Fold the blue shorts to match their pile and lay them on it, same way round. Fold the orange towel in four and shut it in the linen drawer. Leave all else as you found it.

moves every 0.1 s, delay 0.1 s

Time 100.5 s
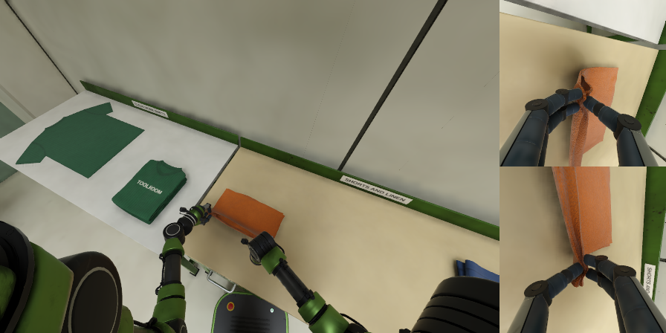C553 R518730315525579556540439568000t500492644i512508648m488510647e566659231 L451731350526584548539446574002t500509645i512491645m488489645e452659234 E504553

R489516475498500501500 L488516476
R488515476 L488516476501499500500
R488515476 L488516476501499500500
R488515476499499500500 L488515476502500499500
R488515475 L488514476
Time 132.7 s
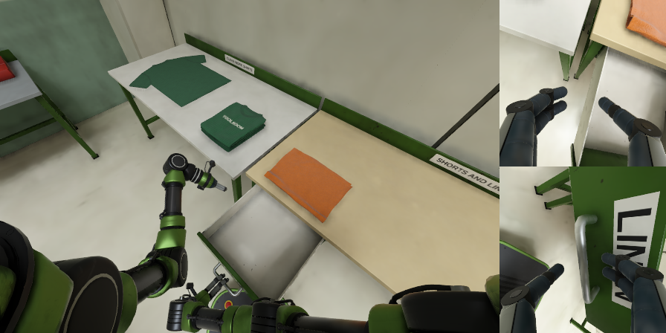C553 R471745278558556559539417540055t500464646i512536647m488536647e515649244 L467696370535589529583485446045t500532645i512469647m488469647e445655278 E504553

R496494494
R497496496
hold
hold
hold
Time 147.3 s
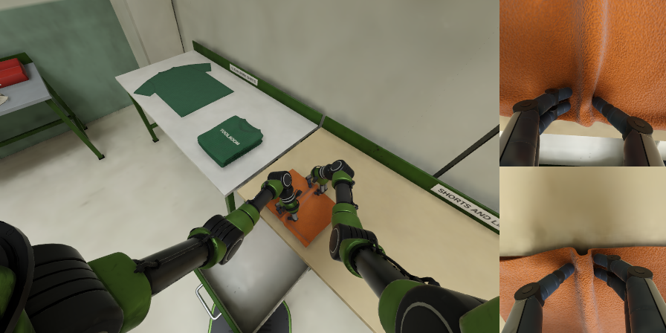C553 R584723383500600500566500425025t500480646i512523646m488522647e572644290 L545723348503600503566500425027t500521645i512477647m488476646e482641294 E504553

Rt500505500i500495500m500495500 Lt500495500i500505500m500504500
Rt500506500i500495500m500494500 Lt500495500i500505500m500504501
Rt500506500i500495500m500494500 Lt500495500i500505500
Rt500501500i500495500m500494500 Lt500494500i500505500m500504501
Rt500500499i500495500m500498499 Lt500494500i500506500m500505500
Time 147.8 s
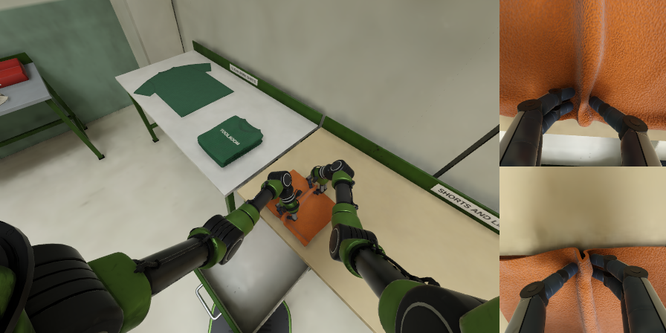C553 R584723383500600500566500425016t500485646i512518647m488518648e572644290 L545723348503600503566500425019t500516646i512481647m488480647e482641294 E504553

Ri500494500 Lt500494500i500506500m500506500
Ri500494499 Lt500498499i500507499m500506499
Ri500494500 Li500507499m500506500
Ri500498499m500499500 Li500508499m500506500
Rt500510496i500491497m500492498 Li500502499m500506500
Rt500520491i500484493m500484494 Lm500506499
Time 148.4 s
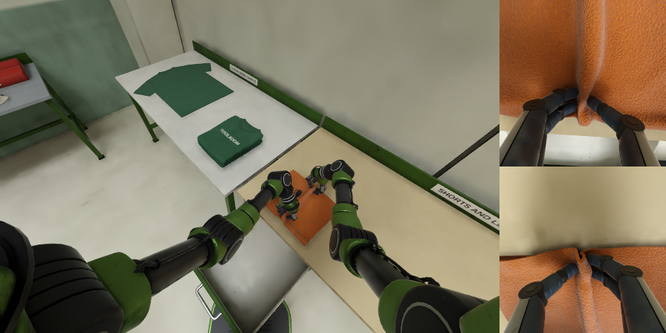C553 R584723383500600500566500425015t500484645i512515647m488518647e572644290 L545723348503600503566500425012t500515646i512486648m488486647e482641294 E504553

Rt500526486i500479490m500479491 Li500503499m500502499
Ri500481491 Lt500489495i500511496m500509496
Rt500521489 Lt500479490i500518493m500516493
Lt500473485i500523489m500521490
Li500521490
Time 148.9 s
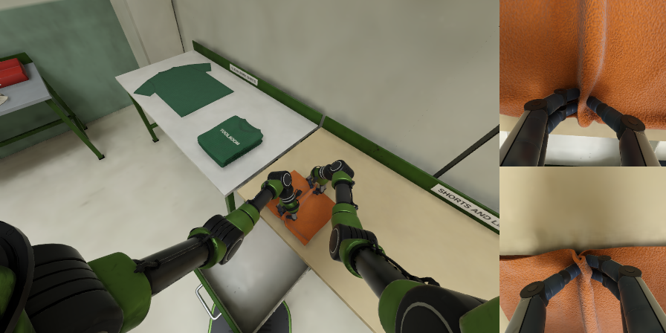C553 R584723383500600500566500425007t500489643i512511645m488516646e572644290 L545723348503600503566500425006t500512645i512489646m488489646e482641294 E504553

Lt500476487i500520491
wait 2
R500498499501500501500 L499499498501500500500
R500493498 L499494498502500500500
R500486498503500502500 L498487497505500501500
R500479498504500503500 L498480497506500501500m500518492
R499474498505500504500 L499474497508500502500
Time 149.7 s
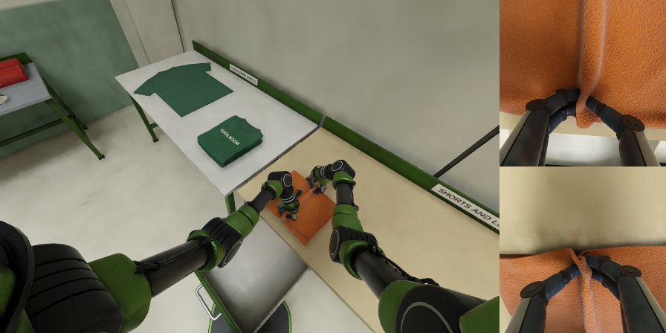C553 R584721382498600502566503425006t500490643i512510645m488515646e572646286 L544721347502600506566503425005t500512644i512490646m488490645e479644289 E504553

R499470499505500504500 L499471497508501502500
R499470499505500504500 L499470497509501502500
R500469499505500504500 L499470498510501502500
R500470498505500504500 L499470498511501502500
R499470498506500504500 L499470497512502502500
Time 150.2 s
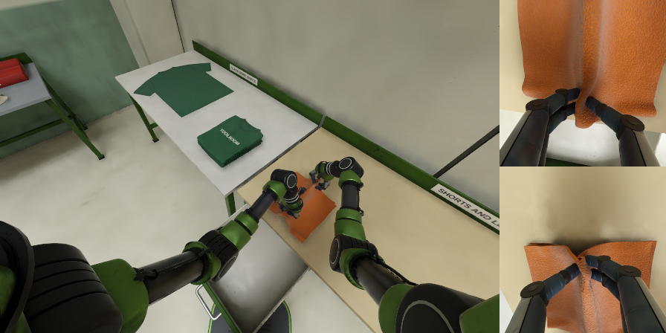C553 R584708382492599509565512425005t500490643i512510645m488515646e572649281 L544708347500598520565515425005t500511644i512489646m488489646e477648282 E504553

R498469498506500504500 L497470497513502502500
R497469498507500504500 L497470497513502502500
R497470497507500504500 L496470496514502502500
R496470497507500504500 L495471496514502502500
R495472496506500504500 L494472495514502502500
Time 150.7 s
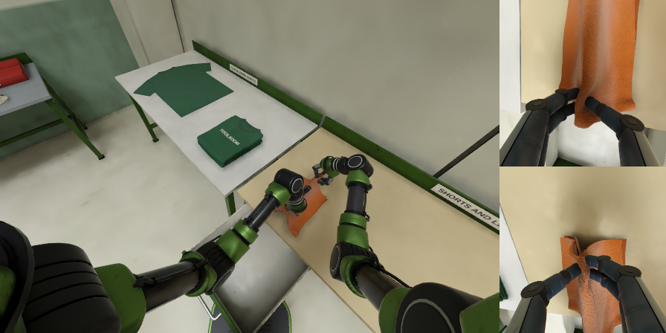C553 R583695382487597519564523427004t500490642i512510645m488514645e572651277 L543695346497592539562532428005t500511644i512489647m488489646e474652275 E504553

R492473495506500504500 L492474495513502502500
R488475494505500504500 L488475493511503502500
R484476492504500503500 L484477491509502502500
R480480491504500503500 L479480490507502501500
R477483490504500502500 L476484489506502501500
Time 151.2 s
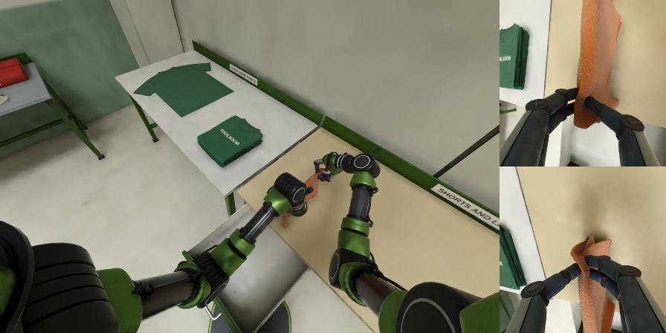C553 R579684380481595527562532429004t500490642i512510645m488513645e570653272 L539684344497584554559545433004t500510643i512489647m488489646e469655269 E504553

R474488489503500502500 L474488488506502501500
R473491488503500502500 L473492488506502502500
R472496488 L472496488
R472498489 L471499488503501501500m500519491
R472500489500500501500 L471500489502500501500
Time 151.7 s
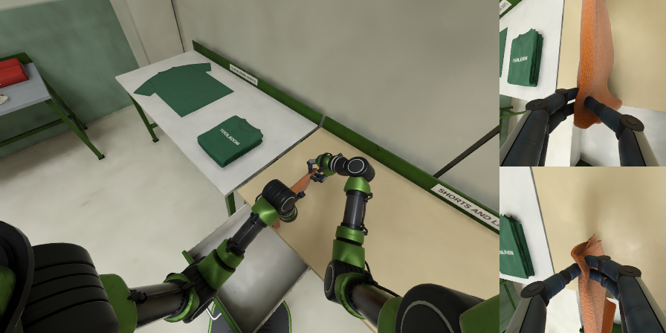C553 R568680376479593531561537430004t500490642i512510645m488513645e565656265 L528680340497580560556551435004t500510643i512489647m488489646e461658261 E504553

R471500489 L471501489
R471501489 L471501489
R471502490 L471502489501500500500
R473502491 L473502490
R476502491 L475502491502500501500
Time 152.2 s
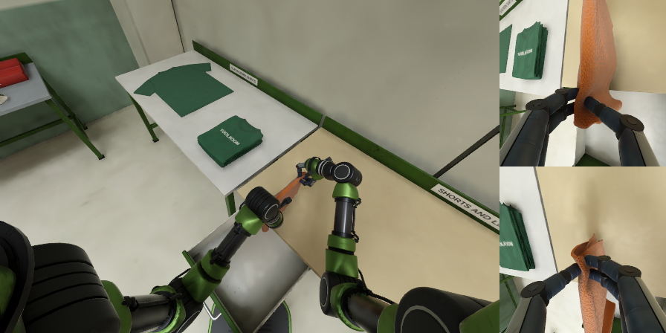C553 R556681372479593531561537430004t500490642i512510645m488513645e561658260 L516681336496579562556553436004t500510643i512489647m488489646e452660253 E504553

R481502492 L480502492
R486502494 L485502494
R492501496 L491501496
R496500498
hold
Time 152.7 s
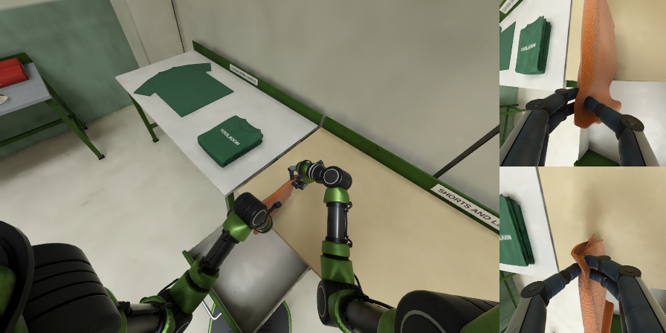C553 R549682369478593530561537430004t500490642i512510645m488513645e560658257 L509682334496578563556554437004t500510643i512489647m488489646e449660249 E504553

hold
hold
hold
hold
hold
